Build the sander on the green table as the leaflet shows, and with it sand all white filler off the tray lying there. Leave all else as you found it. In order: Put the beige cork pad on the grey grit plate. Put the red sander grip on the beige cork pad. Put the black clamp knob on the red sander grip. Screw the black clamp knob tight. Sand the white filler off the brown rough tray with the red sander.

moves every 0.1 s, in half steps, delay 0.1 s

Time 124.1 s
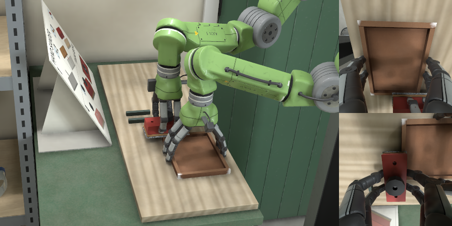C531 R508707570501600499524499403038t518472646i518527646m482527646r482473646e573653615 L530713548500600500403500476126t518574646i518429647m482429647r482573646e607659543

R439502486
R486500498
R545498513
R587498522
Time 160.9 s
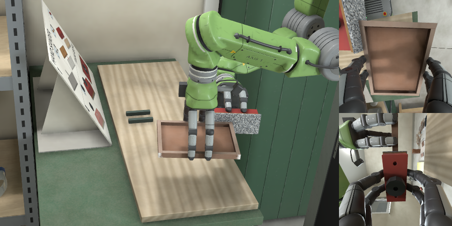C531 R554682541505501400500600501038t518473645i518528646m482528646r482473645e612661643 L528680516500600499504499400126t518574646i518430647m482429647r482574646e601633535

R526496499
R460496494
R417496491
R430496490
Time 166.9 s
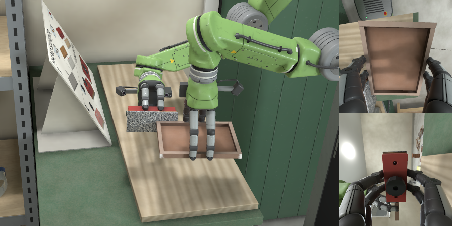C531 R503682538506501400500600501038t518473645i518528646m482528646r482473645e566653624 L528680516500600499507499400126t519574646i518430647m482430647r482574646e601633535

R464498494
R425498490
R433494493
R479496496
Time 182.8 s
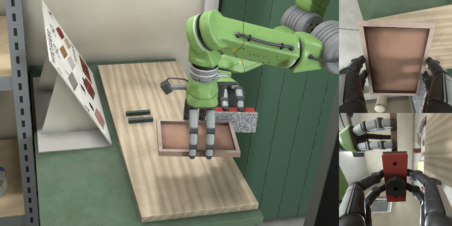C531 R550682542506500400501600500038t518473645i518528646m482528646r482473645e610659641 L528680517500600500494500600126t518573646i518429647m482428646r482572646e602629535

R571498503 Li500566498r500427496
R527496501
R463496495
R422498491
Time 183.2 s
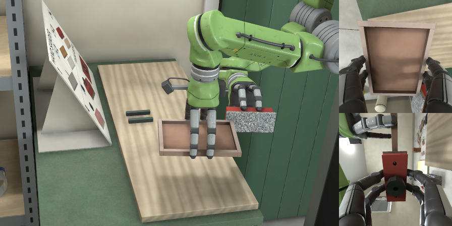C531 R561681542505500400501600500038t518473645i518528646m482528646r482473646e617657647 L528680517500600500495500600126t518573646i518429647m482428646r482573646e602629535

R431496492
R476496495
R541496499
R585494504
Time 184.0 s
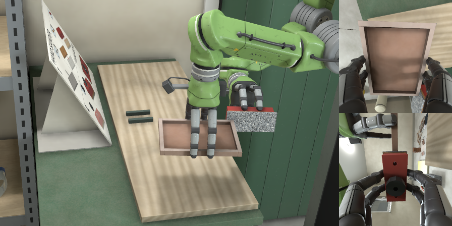C531 R561681542505500400501600500038t518473645i518528646m482528646r482473646e617657647 L529680517500600500495500600126t518573646i518429647m482428646r482573646e602629536

R431496492
R478496495
R543494498
R585492504
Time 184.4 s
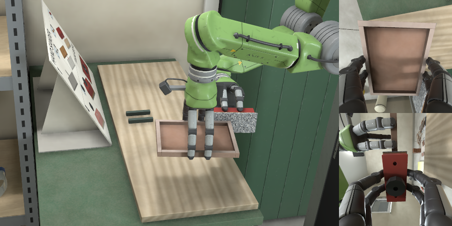C531 R549682541506500400501600500038t518473645i518528646m482528646r482473645e610659641 L527680516500600500495500600126t518573646i518429647m482428646r482572646e602629535

R572496505
R525496502
R460498494
R419500490
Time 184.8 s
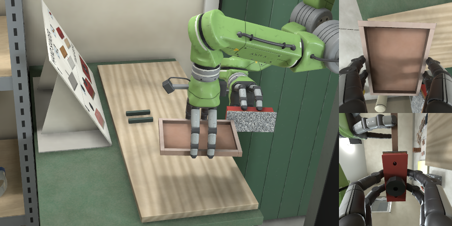C531 R561681542505500400501600500038t518473645i518528646m482528646r482473646e617657647 L529680517500600500495500600126t518573646i518429647m482428646r482573646e602629536

R431498492
R478496495
R544494500
R585492504
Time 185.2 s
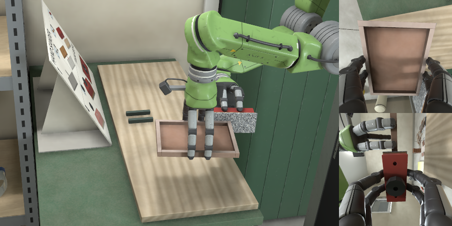C531 R549682541506500400501600500038t518473645i518528646m482528646r482473645e610659641 L527680516500600500495500600126t518573646i518429647m482428646r482572646e602629535

R572496505
R524496500
R460498494
R419500490
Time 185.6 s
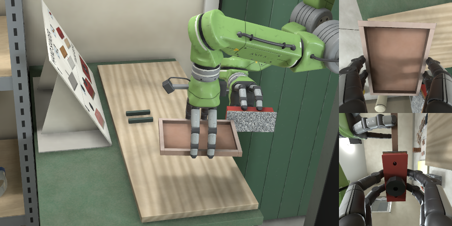C531 R561681542505500400501600500038t518473645i518528646m482528646r482473646e617658647 L529680517500600500495500600126t518573646i518429647m482428646r482572646e602629536

R431498492
R478496495
R544494500
R585494504
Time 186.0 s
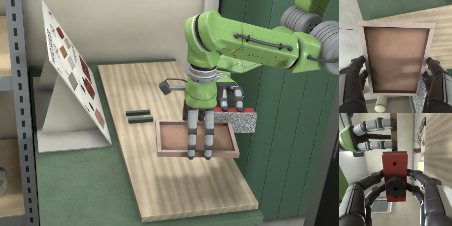C531 R549682541506500400501600500038t518473645i518528646m482528646r482473645e610659641 L527680516500600500495500600126t518573646i518429647m482428646r482572646e602629535

R572496505i501452472m501452474r501546475
R529496500
R483498497
R457498497
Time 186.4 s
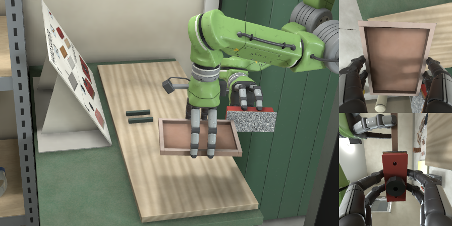C531 R561681542505500400501600500038t518473645i518528646m482528646r482473646e617658647 L529680517500600500495500600126t518573646i518429647m482428646r482573646e602629536

R464498518 Lt501463505i499567498m499564499r499428497
R479496542
R477498561
R455496562
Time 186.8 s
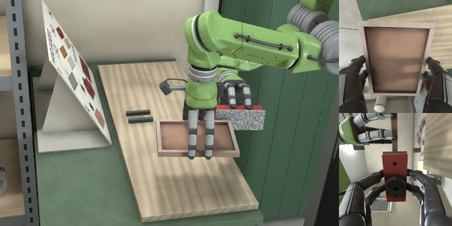C531 R554682546506500400501600500038t518473646i518528646m482528646r482473645e616658644 L527680517500600500494500600126t519573646i518429647m482429646r482573646e602629535

R428498539
R405498512
R393498496
R400498492
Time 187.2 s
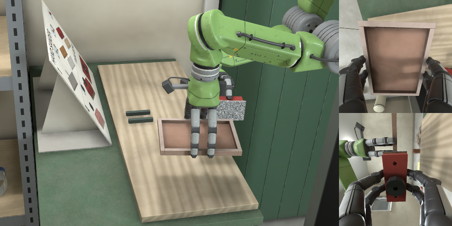C531 R541682554506499400501600499038t518473646i518528646m482528646r482473645e607659639 L528680518500600500493500600126t519573646i518429647m482429646r482573646e602629536

R437496496
Re485506496
hold
R508494503501502502500
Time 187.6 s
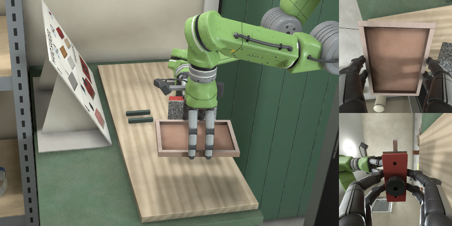C531 R526682553507500400501600500038t518473646i518528646m482528646r482473645e594660635 L527680517500600500493500600126t519573646i518429647m482429646r482573646e602629536

hold
hold
hold
L500500500500502500500
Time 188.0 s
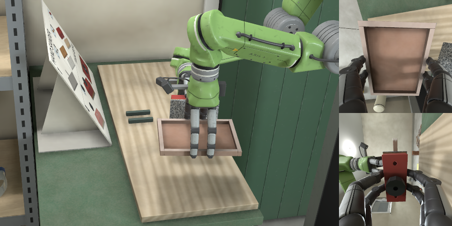C531 R527682553506500400501600500038t518473646i518528646m482528646r482473645e595660635 L528680517500600500493500600126t519573646i518429647m482429646r482573646e602629536

R502498499
R503498501
hold
R503498501i501452472m501452474r501546475
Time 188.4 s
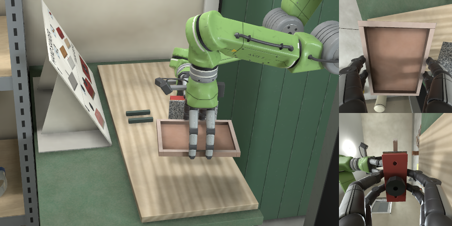C531 R527682553506500400501600500038t518473646i518528646m482528646r482473645e595660635 L528680517500600500494500600126t519573646i518429647m482429646r482573646e602629536

hold
hold
R460498498
R417498496
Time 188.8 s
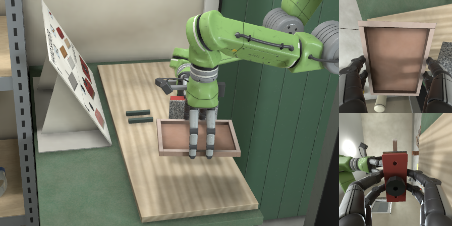C531 R527682553506500400501600500038t518473646i518528646m482528646r482473645e595660635 L528680517500600500494500600126t519573646i518429647m482429646r482573646e602629536

R393496496
R397500491i501452472m501452474r501546475
R412498474i501452472m501452474r501546475
R435496457i501452472m501452474r501546475
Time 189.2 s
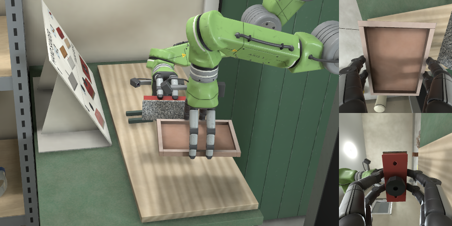C531 R508682552506499400501600499038t518473646i518528646m482528646r482473645e575656631 L528680517500600500494500600126t519573646i518429647m482429646r482573646e602629536

R465496448i501452472m501452474r501546475
R492496449i501452472m501452474r501546475
R508498459i501452472m501452474r501546475
R511498471i501452472m501452474r501546475
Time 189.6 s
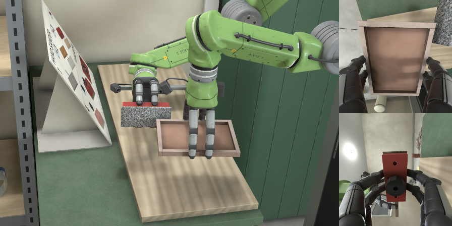C531 R498682542506499400501600499038t518473646i518528646m482528646r482473645e562651625 L528680517500600500494500600126t519573646i518429647m482429646r482573646e602629536

R527498486i501452472m501452474r501546475
R542498496i501452472m501452474r501546475
R539498500i501452472m501452474r501546475
R514496498i501452472m501452474r501546475
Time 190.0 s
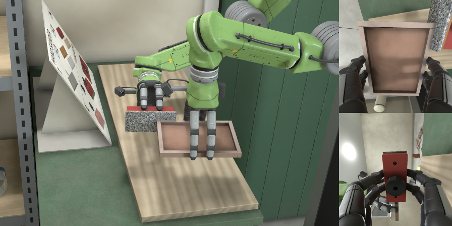C531 R502682538506500400501600500038t518473645i518528646m482528646r482473645e566653625 L528680516500600500493500600126t519573646i518429647m482429646r482573646e602629535

R464496494i501452472m501452474r501546475
R425498490i501452472m501452474r501546475
R435494492i501452472m501452474r501546475
R479498496i501452472m501452474r501546475 L500500504
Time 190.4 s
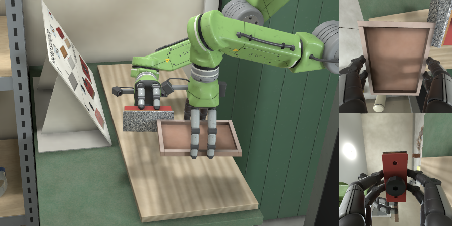C531 R497682538506500400501600500038t518473646i518528646m482528646r482473645e559649623 L528680517500600500492500600126t519573646i518428647m482429646r482573646e602629535

R542498501i501452472m501452474r501546475
R585494504i501452472m501452474r501546475
R579494504i501452472m501452474r501546475
R532494499i501452472m501452474r501546475
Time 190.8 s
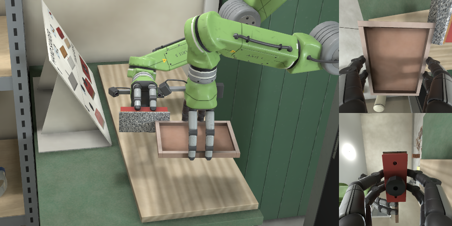C531 R500683538506501400501600501038t518473646i518528646m482528646r482473645e564652624 L527680516501600500493500600126t519573646i518429647m482429646r482573646e602629536

R462498493i501452472m501452474r501546475
R419502490i501452472m501452474r501546475 Lt500464505i500568497m500565498r500429497
R431496492i501452472m501452474r501546475
R479496496i501452472m501452474r501546475
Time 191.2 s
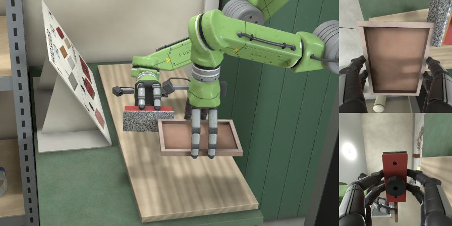C531 R497682538506500400501600500038t518473646i518528646m482528646r482473645e558648623 L528680517500600500492500600126t519573646i518429647m482429646r482573646e602629535

R547498501i501452472m501452474r501546475
R590492506i501452472m501452474r501546475
R580494503i501452472m501452474r501546475
R530492499i501452472m501452474r501546475
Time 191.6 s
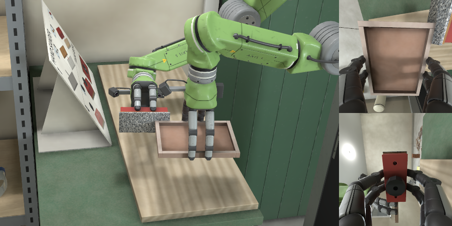C531 R500683538506501400501600501038t518473645i518528646m482528646r482473645e565652624 L528680516500600500493500600126t519573646i518429647m482429646r482573646e602629536

R460500494i501452472m501452474r501546475
R416504489i501452472m501452474r501546475
R428498491i501452472m501452474r501546475
R480496496i501452472m501452474r501546475
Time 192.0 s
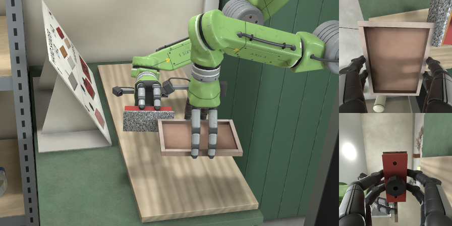C531 R497682538506500400501600500038t518473646i518528646m482528646r482473645e558648622 L528680517500600500493500600126t519573646i518429647m482429646r482573646e602629535

R547494501i501452472m501452474r501546475
R590490506i501452472m501452474r501546475
R581494505i501452472m501452474r501546475
R532496499i501452472m501452474r501546475
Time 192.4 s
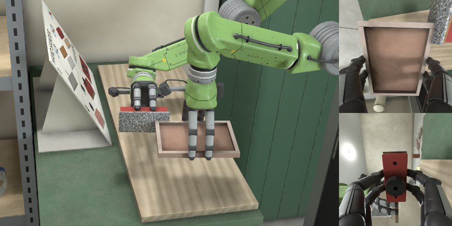C531 R500682538506501400501600501038t518473645i518528646m482528646r482473645e564651624 L528680516500600500493500600126t519573646i518429647m482429646r482573646e603629536

R464500492i501452472m501452474r501546475
R418502489i501452472m501452474r501546475
R428496491i501452472m501452474r501546475
R474496496i501452472m501452474r501546475
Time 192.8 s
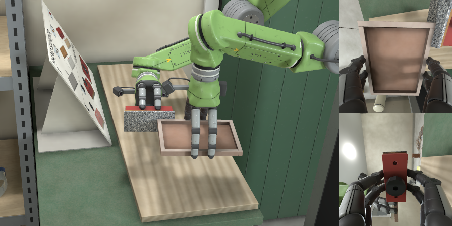C531 R497682538506500400501600500038t518473646i518528646m482528646r482473645e558648623 L528680517500600500492500600126t519573646i518429647m482429646r482573646e602629535

R540496502i501452472m501452474r501546475
R586492505i501452472m501452474r501546475
R585494504i501452472m501452474r501546475
Ri501452472m501452474r501546475
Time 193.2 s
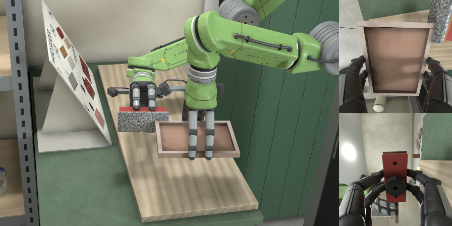C531 R499682538506501400501600501038t518473645i518528646m482528646r482473645e563651624 L528680516500600500493500600126t519573646i518429647m482429646r482573646e602629536

R473498494i501452472m501452474r501546475
R423504491i501452472m501452474r501546475
R423498491i501452472m501452474r501546475
R464496494i501452472m501452474r501546475
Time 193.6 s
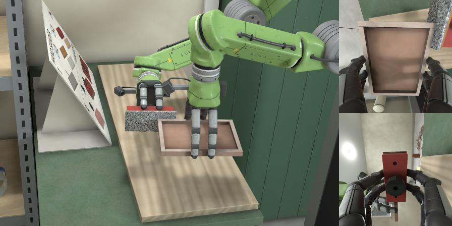C531 R498682538506500400501600500038t518473646i518528646m482528646r482473645e559649623 L528680517500600500493500600126t519573646i518429647m482429646r482573646e602629535

R515494500i501452472m501452474r501546475
R546492504i501452472m501452474r501546475
R548494520i501452472m501452474r501546475
R524496540i501452472m501452474r501546475
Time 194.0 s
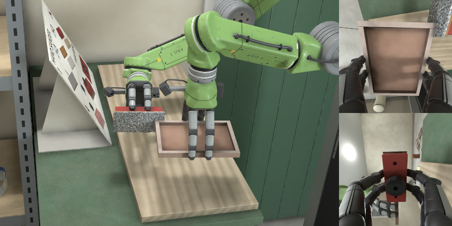C531 R496682538506500400501600500038t518473646i518528646m482528646r482473645e559648623 L528680517500600500493500600126t519573646i518429647m482429646r482573646e602629536

R508488558i501452472m501452474r501546475
R509476564i501452472m501452474r501546475
R526464552i501452472m501452474r501546475
R542452534i501452472m501452474r501546475
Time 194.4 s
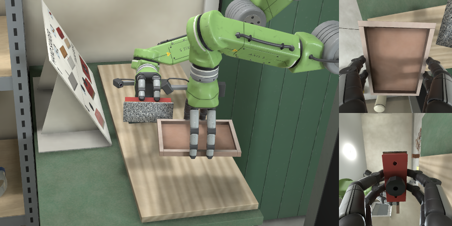C531 R499680548505501400501600501038t518473646i518528646m482528646r482473645e566652628 L528680517500600500494500600126t519573646i518429647m482429646r482573646e602629536

R556446517i501452472m501452474r501546475e564520515
R562444507i501452472m501452474r501546475e563516513
R547460503i501452472m501452474r501546475e543508507
R521478502i501452472m501452474r501546475e514500502
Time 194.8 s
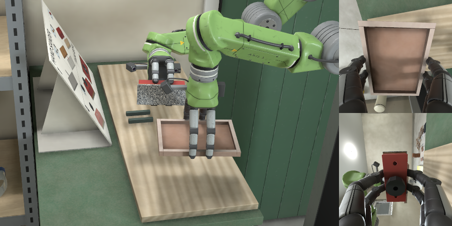C531 R509670553505501400501600501038t518473646i518528646m482528646r482473645e580656632 L528680517500600500494500600126t519573646i518429647m482429646r482573646e602629536

Ri501452472m501452474r501546475e497500499
Ri501452472m501452474r501546475
Ri501452472m501452474r501546475
Ri501452472m501452474r501546475
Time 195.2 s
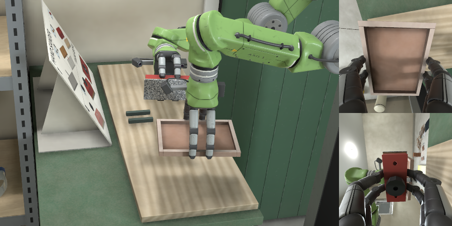C531 R511668553506500400501600500038t518473646i518528646m482528646r482473645e582656633 L528680517500600500494500600126t519573646i518429647m482429646r482573646e602629535

Ri501452472m501452474r501546475
Ri501452472m501452474r501546475
Ri501452472m501452474r501546475
R504498500i501452472m501452474r501546475 L503498501
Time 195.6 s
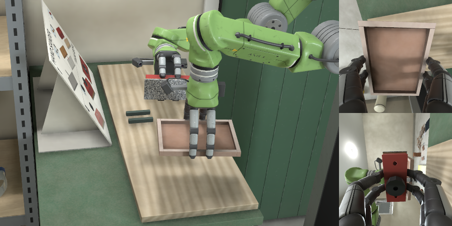C531 R511668553506500400501600500038t518473646i518528646m482528646r482473645e582656633 L528680517500600500494500600126t519573646i518429647m482429646r482573646e602629536

Ri501452472m501452474r501546475
Ri501452472m501452474r501546475
Ri501452472m501452474r501546475
Ri501452472m501452474r501546475
R502496514i501452472m501452474r501546475 Lt499464505i501569497m501566498r501430497
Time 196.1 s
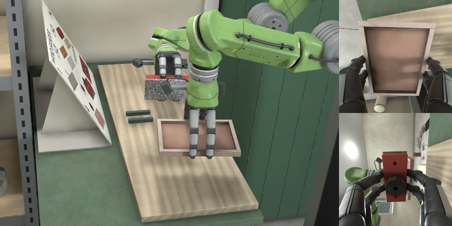C531 R511668553506500400501600500038t518473646i518528646m482528646r482473645e582656633 L528680517500600500494500600126t519573646i518429647m482429646r482573646e602629536

R501500552i501452472m501452474r501546475
R502506582505498502500i501452472m501452474r501546475 L502502504500490500500
R506512583527494507500i501452472m501452474r501546475 L501512513500464500500
R513518564549490511500i501452472m501452474r501546475 L501522522500440500500
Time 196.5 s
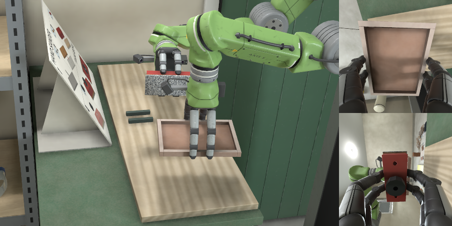C531 R512669562506502400500600502038t518473646i518528646m482528646r482473645e584656635 L528680517500600500492500600126t518573646i518429647m482429646r482573646e602629536

R518526549561488514500i501452472m501452474r501546475 L502528523500430500500
R521532543564488515500i501452472m501452474r501546475 L501530522500428500500
R521532543566488516500i501452472m502452474r501546475 L501530522501428502500
R523532542566488516500i501452472m502452474r501546475 L501530522499428503500
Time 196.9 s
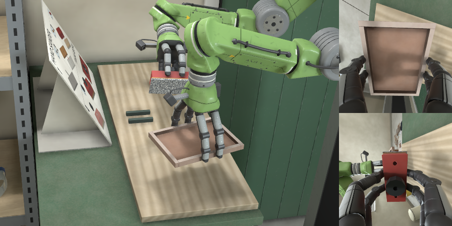C531 R515676574511540409490592539038t518473646i518528646m482528646r482473645e585653636 L528686522501600500448500585126t518573646i518429647m482429646r482573646e602635537

R523534542566488516500i501452472m502452474r502546475e504494489 L501530522498428501500e502516504
R523536542568488515500i501452472m502452474r502546475 L500530524500428500500
R521534541568488515500i501452472m502452474r502546475 L500530524500428500500
R522534540568488515500i501452472m502452474r502546475 L499528522501428502500
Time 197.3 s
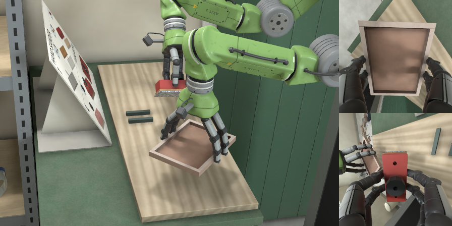C531 R519684583510578438476562575038t518473646i518528646m482528646r482473645e587652635 L527693526500600500412500548126t518573646i518429647m482429646r482573646e603639538

R524536540566488516500i501452472m502452474r502546475 L501530522501428502500
R525538537564488515500i501452472m502452474r502546475 L501530522500428500500
R520540530554490513500i501452472m502452474r502546475 L502530523500428500500
R514544522542492510500i501452472m502452474r502546475 L499530522500432500500
